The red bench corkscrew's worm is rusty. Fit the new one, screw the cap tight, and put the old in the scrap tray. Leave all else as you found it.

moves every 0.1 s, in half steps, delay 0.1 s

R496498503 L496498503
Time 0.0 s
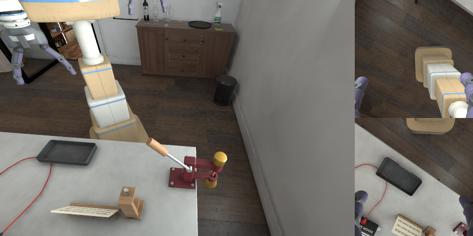C544 R395570372500600500588500548126t500426646i500574647e352534420 L471535449500600500412500452126t500575646i500426647e477453504

R496502503 L496502503
R496514503e502510496 L496514503e505530489
R496530503e502528496 L497530501e510554487
R496546503e502540496 L497546501e513570486
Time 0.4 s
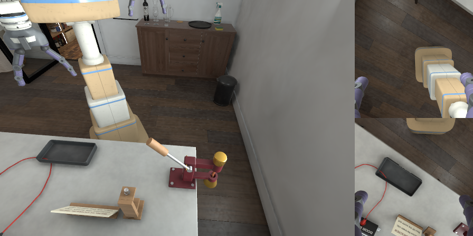C544 R395573372500600500588500548126t500426646i500574647e352537420 L471539449500600500412500452126t500575646i500426647e479458503

R497550501e501540498 L497552501e513568486
R496550503e501540498 L496550503e510564487
R496542503e499538497 L496542503e507558490
R496538503e500536496 L496538503e504556491
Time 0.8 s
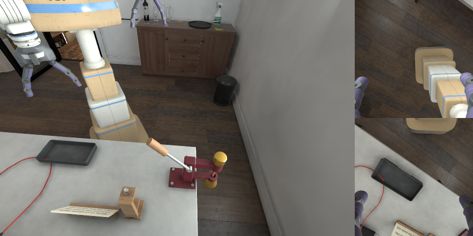C544 R395584372500600500588500548126t500426646i500574647e352546420 L471549449500600500412500452126t500575646i500426647e482471502

R495540502e500538496 L496540503e505558489
R495540502e502538496 L496540503e502556490
R497534501e503536495 L495534502e499548493
R497522501e503528495 L495522502e494536495
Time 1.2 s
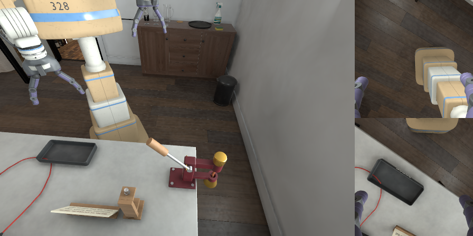C544 R395592372500600500588500548126t500426646i500574647e352555420 L471558449500600500412500452126t500575646i500426647e483482501

hold
hold
hold
hold
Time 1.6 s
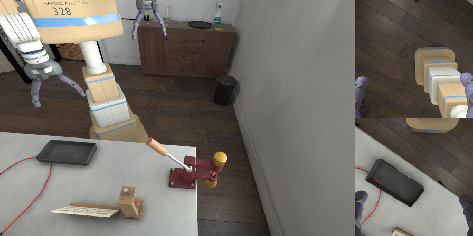C544 R395593372500600500588500548126t500426646i500574647e352557420 L470559449500600500412500452126t500575646i500426647e482484501

hold
hold
R496498500498504499500
R496500494495512497500
R495502487490520498500
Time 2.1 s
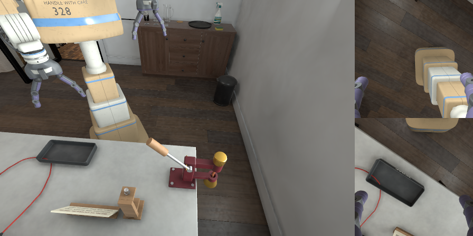C544 R395594371500600499589500545126t500426646i500574647e351558420 L471559449500600500412500452126t500575646i500426647e482484501

R496504480485528495500
R495504478481536493500
R497504474476544489500
R497502470475554484500
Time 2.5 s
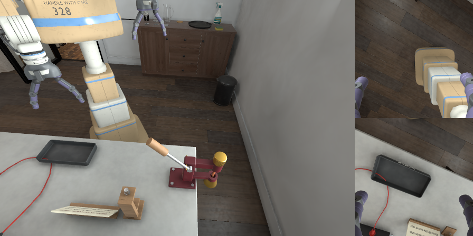C544 R395595366503599485598500521126t500426646i500574647e348562420 L471559449500600500412500452126t500575646i500426647e482484501

R500502471473556478500
R503500475471558473500
R508500479470560466500
R513498486471560458500
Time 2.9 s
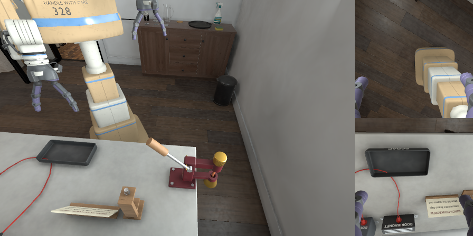C544 R396595359510593464597483482126t500426646i500574647e342568420 L471559449500600500412500452126t500575646i500426647e482484501

R517500497473558450500e456542515
R522500510478552443500e450544516
R527502526486548436500e447544519
R532504544493542430500e447540519
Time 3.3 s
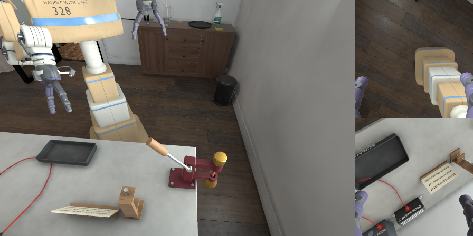C544 R402595360525578443570445454126t500426646i500574647e332577423 L470559449500600500412500452126t500575646i500426647e482484501

R535506563501534428500e441538521
R534510582511526425500e438536524
R533514599521518426500e438534528
R530516616532514427500e437530530
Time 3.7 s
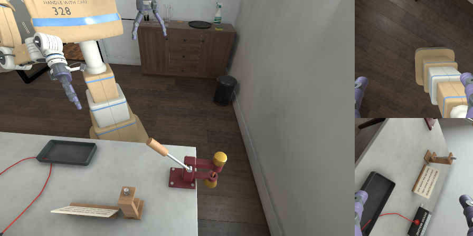C544 R410597376549563440524424440126t500426646i500574647e319584427 L471559449500600500412500452126t500575646i500426647e482484501

R524516624540508433500e442526530
R519514635547504438500e442524530
R511510636552502445500e446518530
R503506636556500451500e449514529
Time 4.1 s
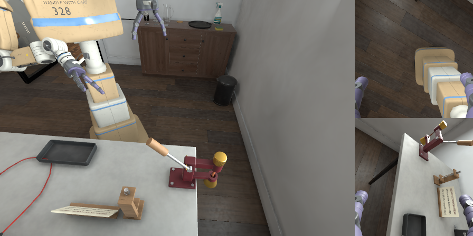C544 R414600402572553455490444418126t500426646i500574647e307588433 L470559449500600500412500452126t500575646i500426647e482484501

R496504626554498459500e453510524
R491500617552496465500e458506520
R489496603549496472500e463502513
R488494587541496479500e472498509
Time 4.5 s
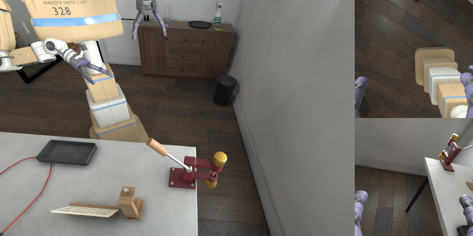C544 R414600427585545475481482404126t500426646i500574647e298590438 L470559449500600500412500452126t500575646i500426647e482484501

R490494564531498486500e479498503
R490494544522498490500
R495496524513498495500
R498496510
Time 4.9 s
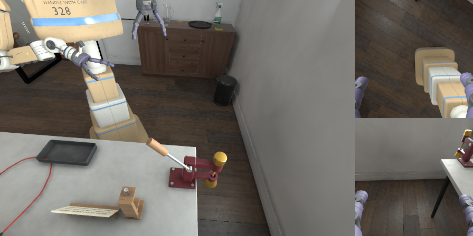C544 R412599437589543483482500402126t500426646i500574647e294590439 L470559449500600500412500452126t500575646i500426647e482484501

R498498504
hold
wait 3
R496496503
hold
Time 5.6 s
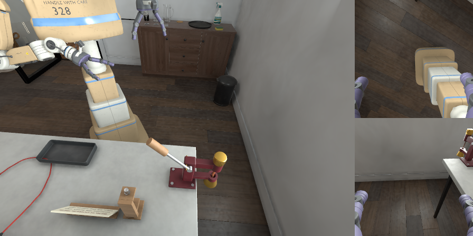C544 R412599437589543484482500402126t500426646i500574647e294590439 L470559449500600500412500452126t500575646i500426647e482484501

hold
hold
hold
B503503498
B508508496
